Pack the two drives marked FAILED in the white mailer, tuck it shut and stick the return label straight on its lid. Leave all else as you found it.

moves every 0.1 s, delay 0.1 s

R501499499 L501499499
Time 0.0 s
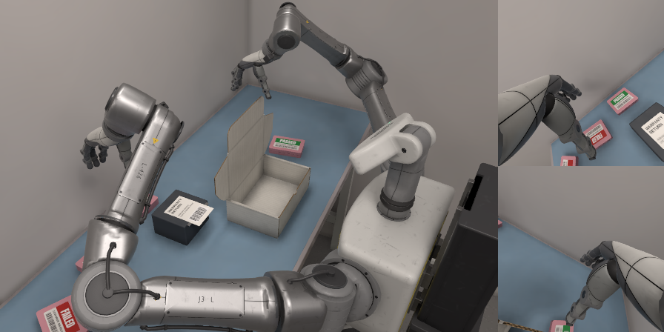C538 R500656551500600500417500556104t509490633i525612635m507613635r489613631e593649558 L422650443500600500583500444104t509510633i525388635m506387635r489387631e444641349

B497498501
B488492505
B476483511
B464475516
B456469520
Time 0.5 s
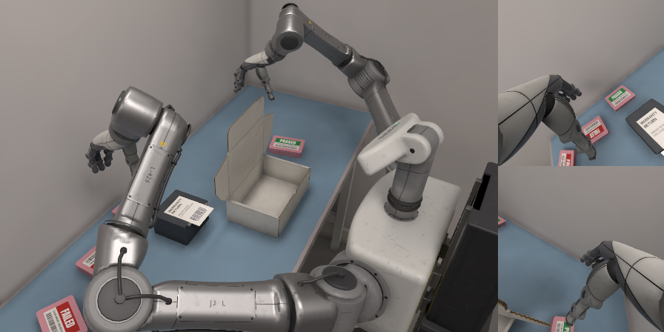C538 R504657549501600500416501554104t509490633i525612635m507613635r489613631e597649558 L428651440501600500584499446104t509510633i525388635m506387635r489387631e450641347

B450465522
B448463523
B449464523
B453467521
B459472518
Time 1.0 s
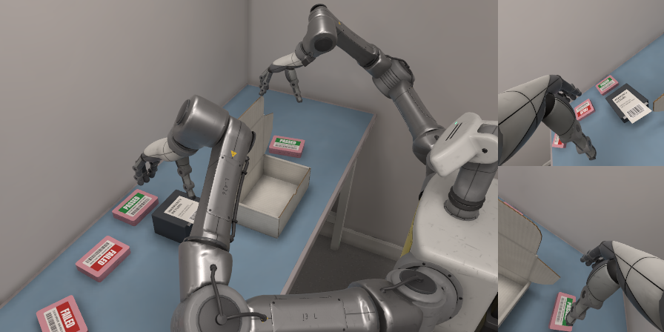C538 R525656543500600500412500547104t509490633i525612635m507613635r489613631e615649559 L458650429500600500588500453104t509510633i525388635m506387635r489387631e485641338

B469479513
B481487509
hold
hold
hold
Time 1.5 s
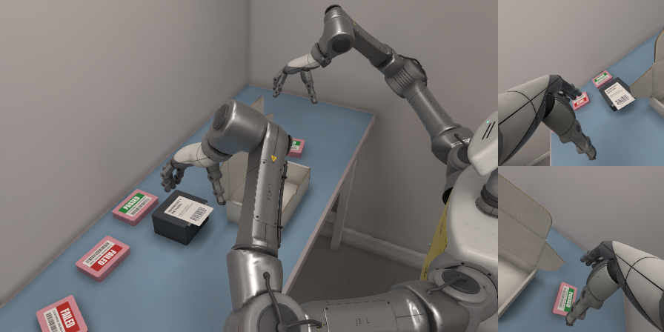C538 R534656541500600500410500544104t509490633i525612635m507613635r489613631e624649561 L471650425500600500590500456104t509510633i525388635m506387635r489387631e505641334

hold
hold
hold
hold
hold
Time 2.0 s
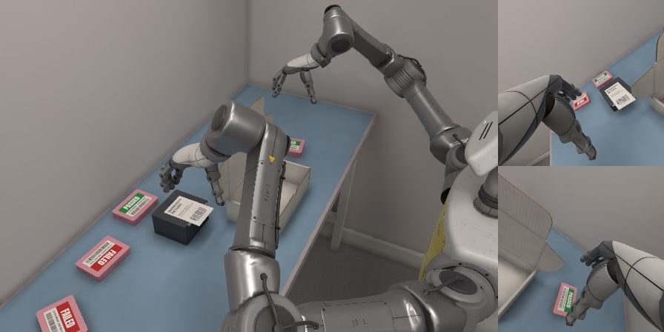C538 R534656541500600500410500544104t509490633i525612635m507613635r489613631e625649561 L471650424500600500590500456104t509510633i525388635m506387635r489387631e504641334

hold
hold
L489507501
L476517504500501500500
L463527506
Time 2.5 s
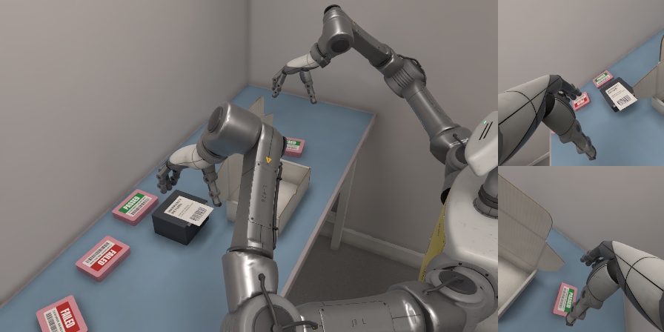C538 R534656541500600500410500544104t509490633i525612635m507613635r489613631e625649561 L468652425500600500590500456104t509510633i525388635m506387635r489387631e504642334

L456532507500501500500
L451536508500502501500
L448537508501502501500
L446538509
L446538509501501501500e492520525
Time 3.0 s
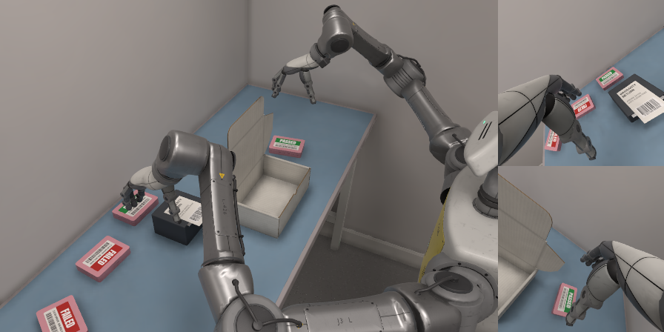C538 R534656541500600500410500544104t509490633i525612635m507613635r489613631e625649561 L443670429501600500588499453104t509510633i525388635m506387635r489387631e500652340

L447538509500502502500e493518528
L447537508500502502500e494517532
L449536508
L452534508501501502500
L459529507
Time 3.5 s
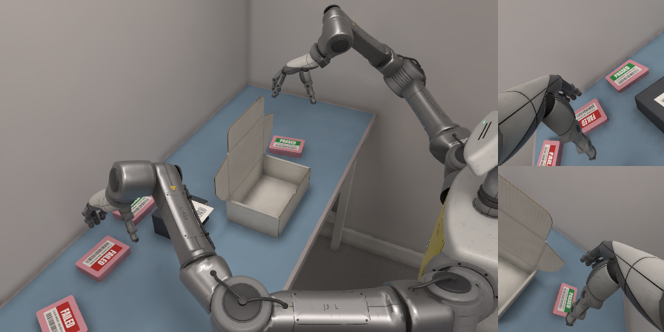C538 R534656541500600500410500544104t509490633i525612635m507613635r489613631e625649561 L416689433501600500587499451104t509510633i525388635m506387635r489387631e496660355

L469522505500501502500
L483511502
L494503500
hold
hold
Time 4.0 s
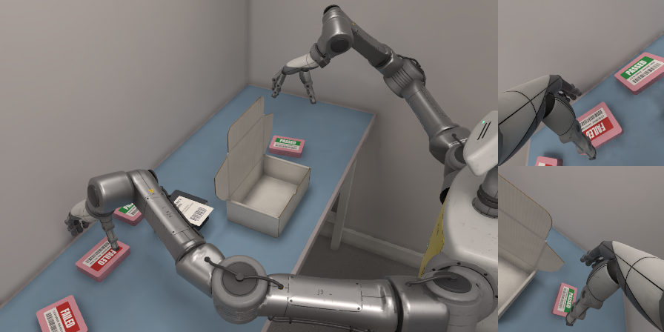C538 R534656541500600500410500544104t509490633i525612635m507613635r489613631e625649561 L404697434500600500586500450104t509510633i525388635m506387635r489387631e496664369

hold
hold
L502498500
hold
L502498499
hold
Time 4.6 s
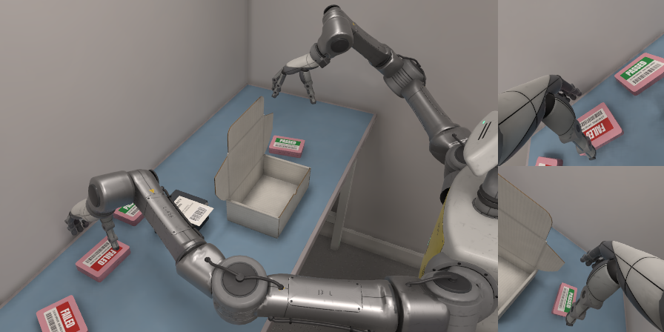C538 R534656541500600500410500544104t509490633i525612635m507613635r489613631e625649561 L405697435500600500586500450104t509510633i525388635m506387635r489387631e496664369

hold
hold
L501510498t500497501i500503501m500503500r500503500
L501522497501500500500t500495501m500501500r500504500
L501532497t500486503i500507502m500504501
L501533497t500499500i500501500m500502500
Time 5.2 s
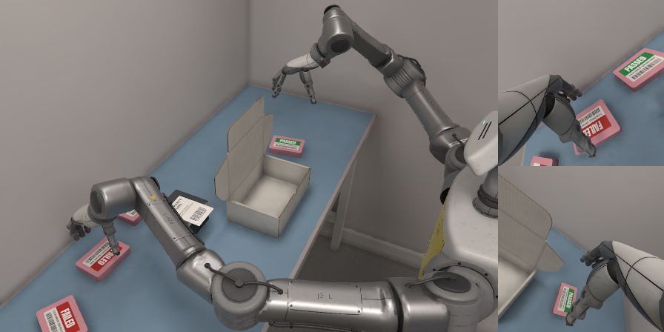C538 R534656541500600500410500544104t509490633i525612635m507613635r489613631e625649561 L404703434500600500586500450100t509506634i525390636m506389635r489390631e496667368

L502530498t499497501i500501500m500502500
L502524498t499488501i500505501m500504500
L502513499t499502500i500499500m500500499
L501504500t499508498i500497499m500499500
Lt499510497
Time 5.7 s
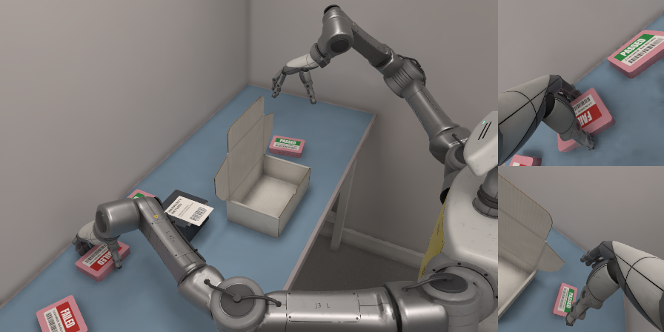C538 R534656541500600500410500544104t509490633i525612635m507613635r489613631e625649561 L405715434500600500586500450092t510501636i525393637m506393635r489391631e496674365

Lt500504499i500498499
Lt500502499i500494498m500502500r500502500
Lt500498500i500493498m500504500r500505500
Lt501495500m500505500r500505500
Lt501495500m500505500r500505500
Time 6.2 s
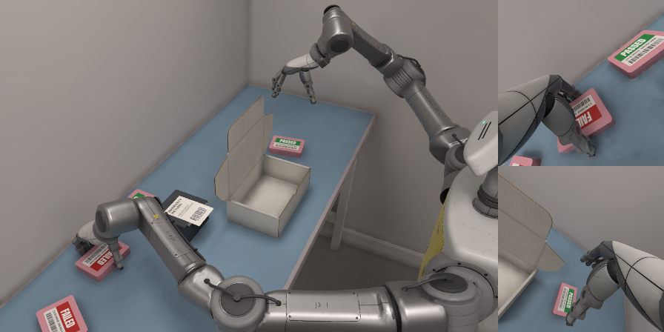C538 R534656541500600500410500544104t509490633i525612635m507613635r489613631e625649561 L405715434500600500586500450098t509506634i525390636m506394635r489394631e496675366

Lt501496500m500505500r500505500
Lt501495500m500505500r500505500
Lt501495500m500505500r500505500
Lt501495500m500500499r500505500
L502499499i500502501m500501500r500498500
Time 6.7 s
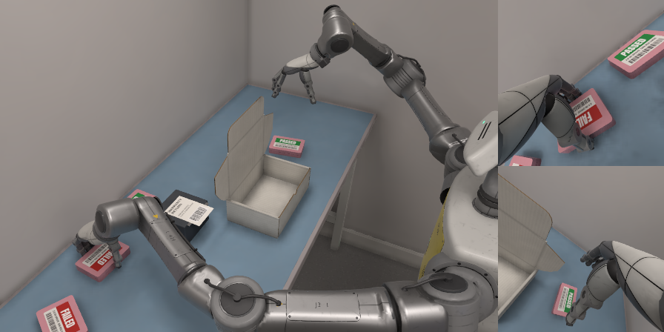C538 R534656541500600500410500544104t509490633i525612635m507613635r489613631e625649561 L404715434500600500586500450089t511499634i525387635m506401635r489401631e496675366

Lt500489501i500506502m500503500
Lt501481501i500510503m500506500
Lt501480500i500510503m500507500r500502500
L501497499t500482499i500507501m500510499r500504500
L501489499t500482499
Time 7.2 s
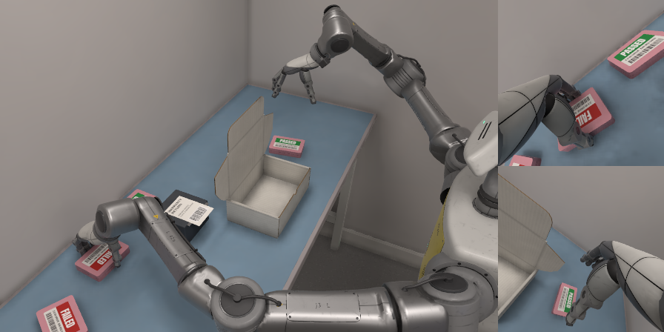C538 R534656541500600500410500544104t509490633i525612635m507613635r489613631e625649561 L405715434500600500586500450081t511494634i525395637m506399635r489399631e496675366

L503478499t500481499r500504500e500487503
L509469498t500480500i499503501m500508500r500501500e498482497
L516465496t500479500
L530469494t500479500
L543475492500499499500t500480499r500502501
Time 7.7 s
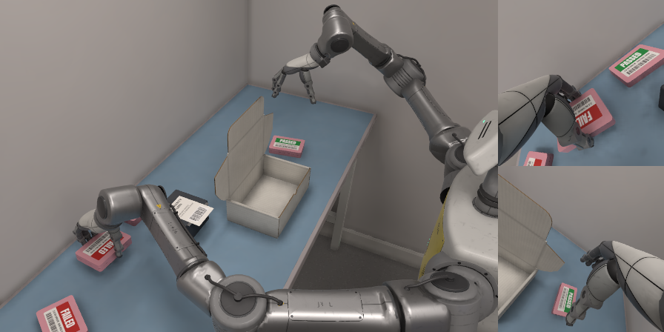C538 R534656541500600500410500544104t509490633i525612635m507613635r489613631e625649561 L409703433499600500586501450081t511495634i524396637m506400635r489400631e496669362

L555482490t500481499r500503501
L563486488t500481499r500504500
L567488488500500499500t500481499r500503500e508495459
L568489488500499499500t500481499e509491464
L568490488t499481499r500503500
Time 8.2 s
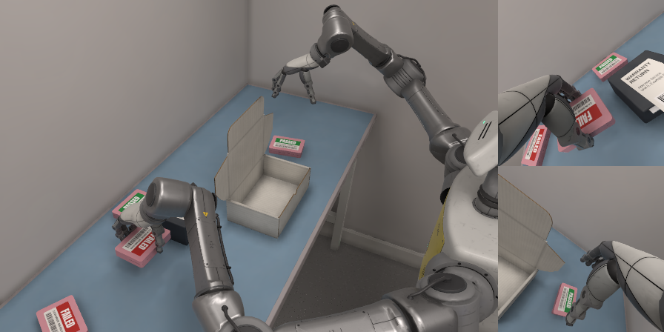C538 R534656541500600500410500544104t509490633i525612635m507613635r489613631e625649561 L438695429499600501587501451081t511495634i524396637m506400636r489400631e499667339

L568489488t499481499
L568489489499500498500t499481499
L568489490t499481499
L565490495499499498500t499481499
L560491502t499481499
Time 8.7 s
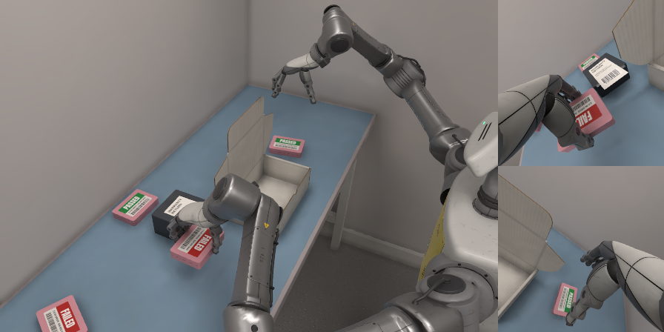C538 R534656541500600500410500544104t509490633i525612635m507613635r489613631e625649561 L473690424499600500588501452081t511495634i524396637m506400636r489400631e504662325

L553493517t499481499
L545495532500500499500t499481499
L537497547t499481499e483497557
L532498557499499499500t499481499e484496570
L529498561t499481499e489496575
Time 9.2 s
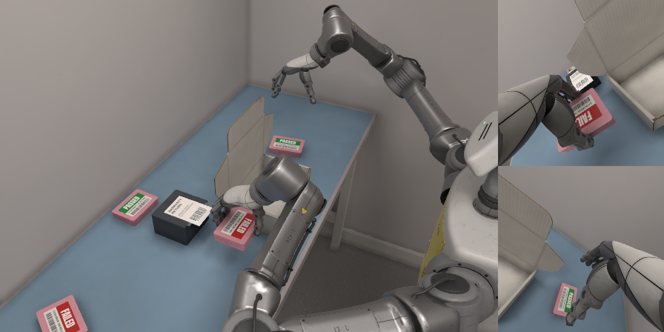C538 R533656541500600500410500544104t509490633i525612635m507613635r489613631e624649561 L496688439500600500588500453081t511495634i524396637m506400636r489400631e499660338

L528498562t498481499e495494572
L528498562501500500500t498481499e503483569
L528498562501499500500t498481499e508481567
L526498559t498481499e511489563
L524499555t498481499e514496559
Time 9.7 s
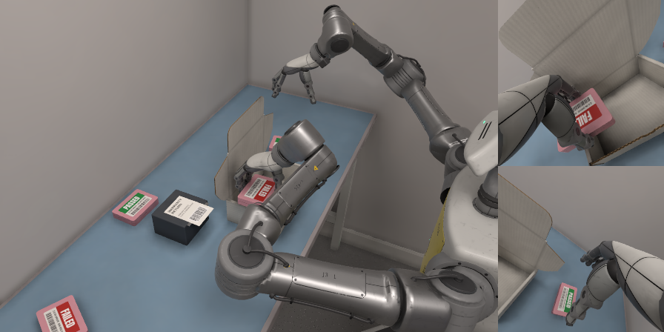C538 R534656541500600500410500544104t509490633i525612635m507613635r489613631e625649561 L509688472501600499589499455081t511495634i524396637m506400636r489400631e498653375

L520499546t498481499i500503500
L516498536t498481499
L509498520t498481499
Lt498480499r500502500
Lt498480499
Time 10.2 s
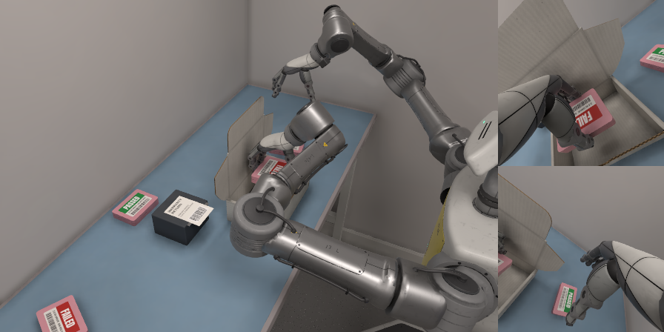C538 R534656542500600500410500544104t509490633i525612635m507613635r489613631e624649561 L517688491501600499589499455081t511496634i525396637m506401636r489400631e504651398

L499498498501499500500t498480499
Lt498480499
Lt498480499
Lt497480499
L501499498t497480499
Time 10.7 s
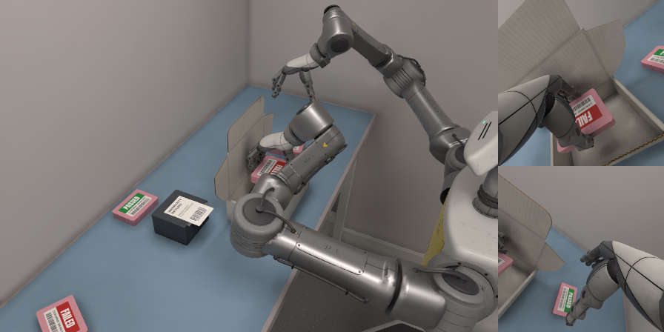C538 R534656542500600500410500544104t509490633i525612635m507613635r489613631e625649561 L517687491501600500590499456081t511496634i525396637m506401636r489400631e503651398

L501504497t497480499
L501513496500501501500t497480499
L500523496t497480499
L500531496t497480499
L501536497t497480499
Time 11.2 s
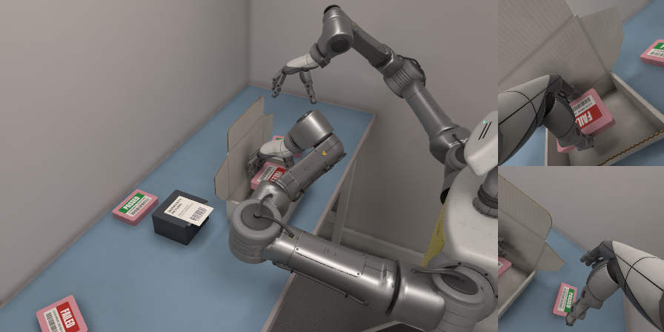C538 R534656541500600500410500544104t509490633i525612635m507613635r489613631e624649561 L517694490500600500589500455081t511496634i525396637m506401636r489400631e503655397

L501537498t497480499e498523500
L501533499t497480499e498518499
L501526498t497480499
L501518498t497480499
L500512499t497480499
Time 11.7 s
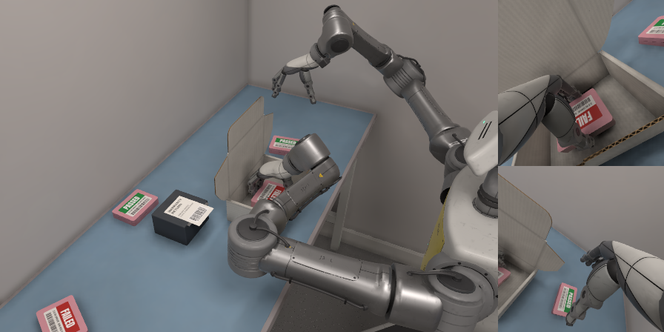C538 R534656541500600500410500544104t509490633i525612635m507613635r489613631e625649561 L517711490500600500589500455081t511496634i525396637m506401636r489400631e502665397

L500506499t497480499r501502501
Lt497480499
Lt497480499r500503500
L500500499t496480499m500508499r500502500
Lt496480499r500502500
Lt498490500i500501500m500504499r500501500
Lt500499500i500499500m500500501r500500501
Lt500501500m500499500r500499500
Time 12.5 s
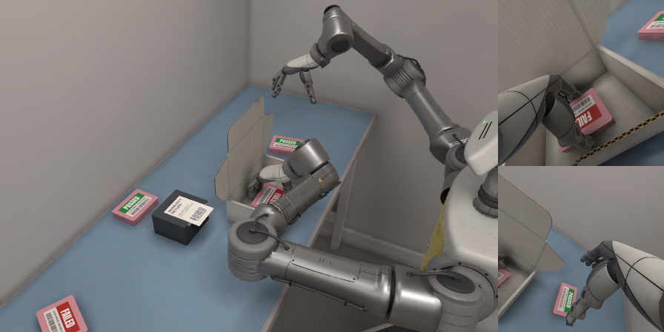C538 R534656541500600500410500544104t509490633i525612635m507613635r489613631e625649561 L517714490500600500589500455082t511497634i524396637m506400635r489400632e501667397

Lm500499500r500499500
Lm500499500r500499500
Lt500501500i500501500m500499500r500498500
Lt500502500m500498500r500497500
Lr500498500
Lt500502500i500498500m500497500r500498500
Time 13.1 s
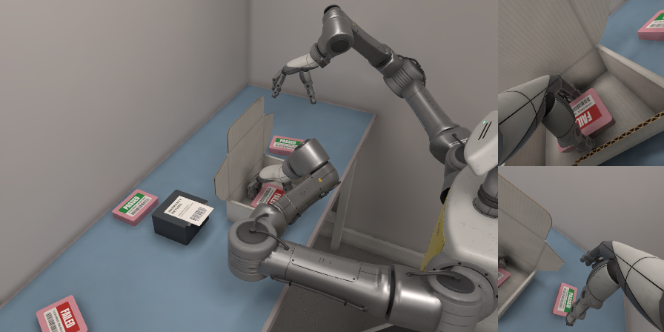C538 R534656541500600500410500544104t509490633i525612635m507613635r489613631e625649561 L517714490500600500589500455087t510500634i524396637m506397636r489397632e501667397

Lt499504500i500495499m500497500r500498500
L501494499i500494499
L501485499i500495499r500498499
L500473499i500497499
L500463498
L499456496500499500500i501500500
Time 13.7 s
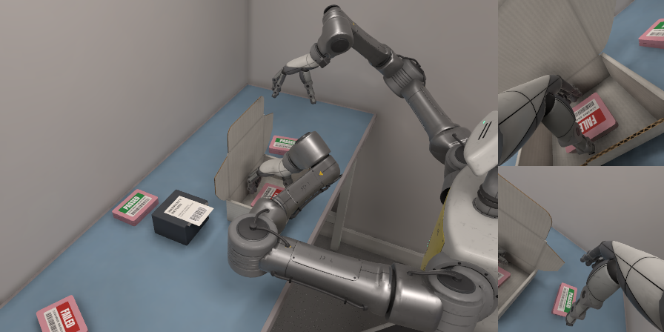C538 R534656541500600500410500544104t509490633i525612635m507613635r489613631e625649561 L517707490500600500589500455096t510504634i525389635m506395636r489394631e502664397

L498454491500498500500i500501500e501472495
L493460482500497500500i500502500e499465484
L488470469500495500500i500502500e496466471
L482481457500492500500i500502500e493477461
L479490447500490500500i500503500e494478452
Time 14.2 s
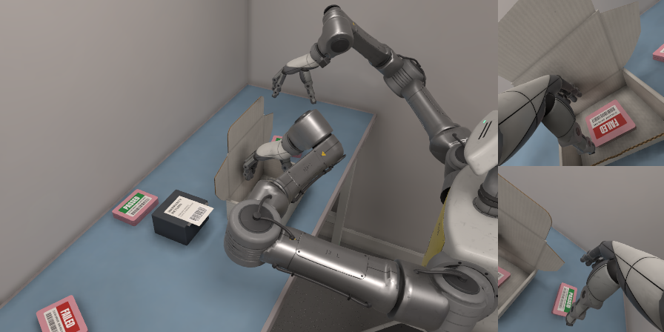C538 R534656541500600500410500544104t509490633i525612635m507613635r489613631e625649561 L513688481500600500592500460095t510504634i525391635m506394636r489394631e501649390

L476496442500489499500e495481446
L475498439499489499500e496490444
L475500439499489500500e497499445
L475501439499488500500e500502445
L475500440499488500500e503502445
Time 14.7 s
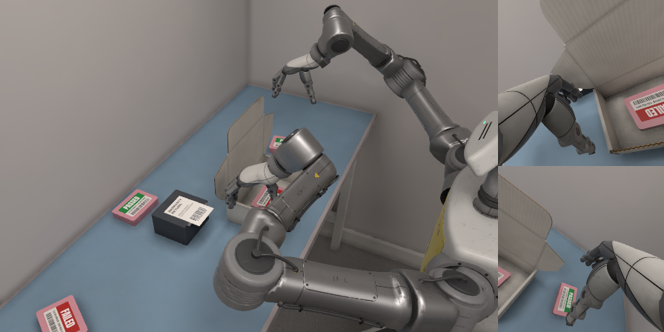C538 R534656541500600500410500544104t509490633i525612635m507613635r489613631e625649561 L501687451500600501598500478094t510504634i525394635m506394636r489394631e499642362

L474500440499488500500e507501444
L470500443499489500500
L465502449499489500500
L458503458499488500500
L451505467499488500500
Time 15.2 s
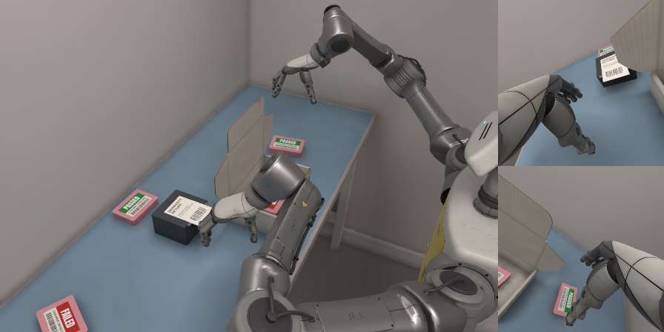C538 R534656541500600500410500544104t509490633i525612635m507613635r489613631e625649561 L486687423500600500600500499094t510504634i525394635m506394636r489394631e504643335

L445505473500489500500
L442506477500489501500
L440506479500488501500e498507500
L439506480500488501500
L439505480500489501500
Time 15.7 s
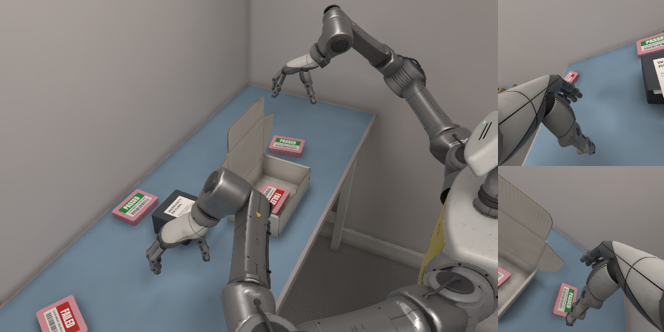C538 R533656541500600500410500544104t509490633i525612635m507613635r489613631e625649561 L457690409502600500598499519094t510504634i525394635m506394636r489394631e506647327

L439506480500489502500
L439507481500489502500
L439506481500488502500
L439506481500488502500
L439506481499489502500
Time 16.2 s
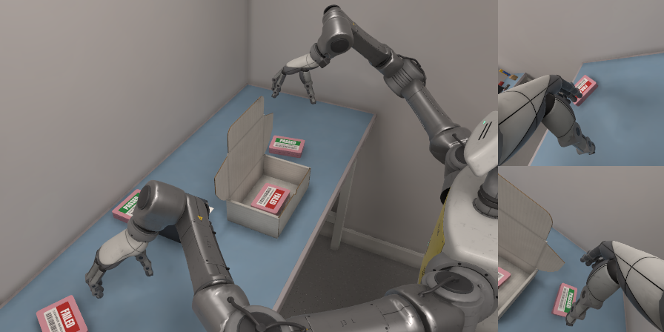C538 R533656541500600500410500544104t509490633i525612635m507613635r489613631e625649561 L426693398502600501592498539094t510504634i525394635m506394636r489394631e502651333

L441506481499489501500
L443506483500490502500
L450505485500491502500
L459503488499492502500
L473501492499494503500
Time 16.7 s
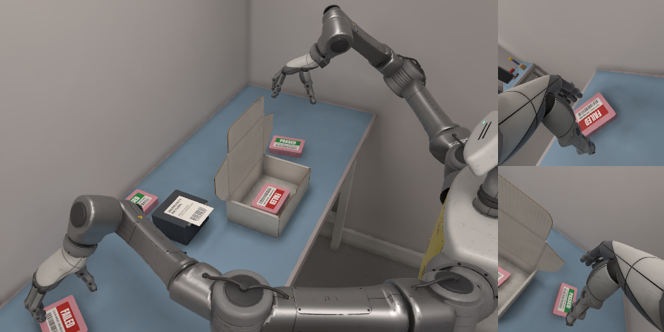C538 R533656541500600500410500544104t509490633i525612635m507613635r489613631e625649561 L397697388502600501584497554094t510504634i525394635m506394636r489394631e497657355

L488500497
hold
hold
hold
L502500501500500500500
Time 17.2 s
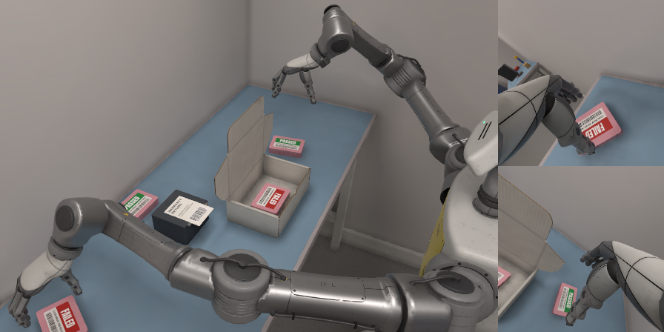C538 R534656541500600500410500544104t509490633i525612635m507613635r489613631e625649561 L392697386500600500582500558094t510504634i525394635m506394636r489394631e496658368

L502501500t500501500i500499500m500498500r500499500
L503509499t500503500i500497500m500497500r500497500
L504520497i500498500
L503529497
L503533498
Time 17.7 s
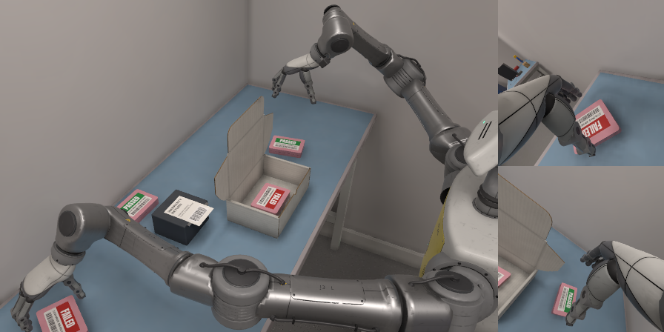C538 R534656541500600500410500544104t509490633i525612635m507613635r489613631e625649561 L392703386500600500582500558099t509507634i525391635m507392636r489391631e496660366

L503531499
L503525499e500511499
L502514499e500506503
hold
L502499499
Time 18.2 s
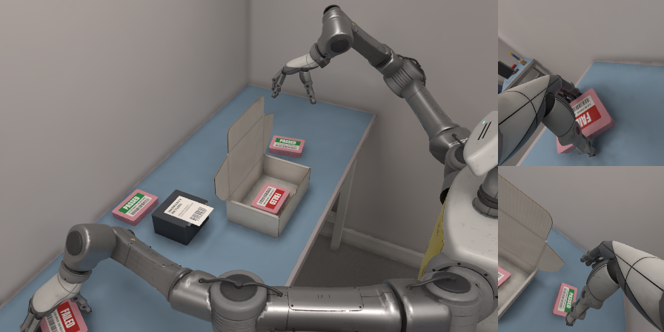C538 R533656541500600500410500544104t509490633i525612635m507613635r489613631e625649561 L392715386500600500582500558099t509507634i525392635m507392636r489391631e496667362

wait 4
L503499499
hold
hold
hold
Lt500498500i500502500r500502500
Lt501495500i500505500m500504499r500506500
Lt501495500i500505500m500504500
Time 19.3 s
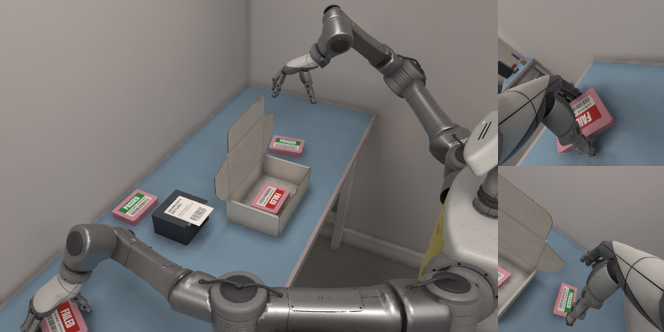C538 R533656541500600500410500544104t509490633i525612635m507613635r489613631e625649561 L392715386500600500582500558098t509506634i525392635m507392636r489391631e496667362

Lt501495500i500505500m500505500r500506500
Lt501495500i500505500m500505500r500506500
Lt501495500i500505500m500505500r500506500
Lt501495500i500505500m500505500r500506500
Lt500499500i500499500m500505500r500501500
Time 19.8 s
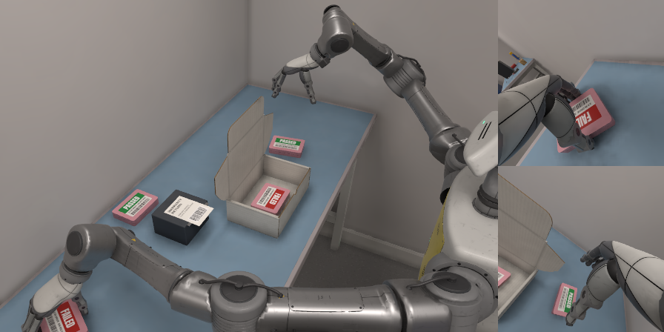C538 R533656541500600500410500544104t509490633i525612635m507613635r489613631e625649561 L392715386500600500582500558082t511498634i525400635m506399635r489401631e496667362

Li500499500m500505500
Lt501491501i500505501m500501500r500502500
Lt501482501i500510501m500502500
Lt501475500i499513500m500505500r500504501
L502498499t501476500
L502490499t501477499m500506499
L503479500t501477499r500503500
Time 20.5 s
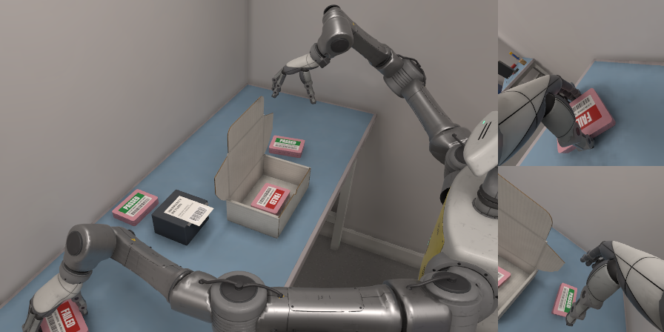C538 R533656541500600500410500544104t509490633i525612635m507613635r489613631e625649561 L392715386500600500582500558079t511497634i525402636m506402636r489402632e496667362

L507470501500501500500t501477499
L513466503500502500500t501478499m500506500
L525470506500504500500t501478499
L537475511500507500500t501478499
L549482515500509500500t501478499e508486456
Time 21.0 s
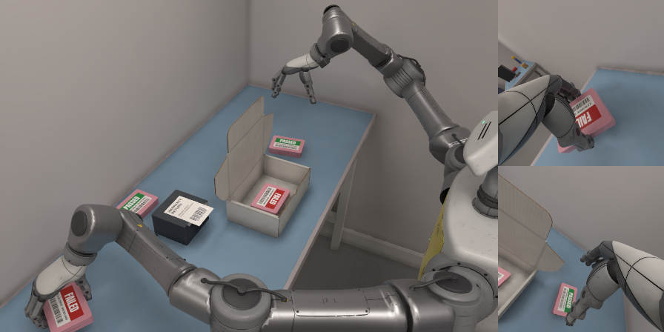C538 R533656541500600500410500544104t509490633i525612635m507613635r489613631e625649561 L399701388500600500584500554079t511497634i525402635m506401635r489401631e496660355

L556486518501510499500t501478499
L561489519501511499500t501478499
L562490520500512499500t501478499
L563492520500512498500t500478499
L563492521500511498500t500478499e507491484
